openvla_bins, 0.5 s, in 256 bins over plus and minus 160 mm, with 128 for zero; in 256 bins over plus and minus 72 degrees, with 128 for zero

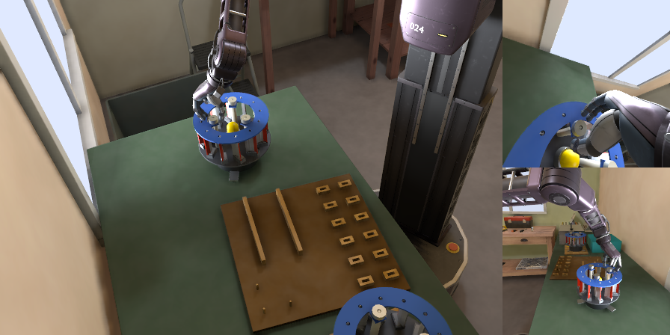R -101 -135 1251, 22 70 68, -91 -11 41, 39, tips 13 13 105, 20 65 105, 6 65 106, -8 33 54, -18 33 49. Base. Camera 1853, -9 -68 -73

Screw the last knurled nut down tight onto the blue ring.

128 129 126 119 58 53 123 128 128 128 128 128 128 128 128 128 128 128 128 127 129 127 128 128 128
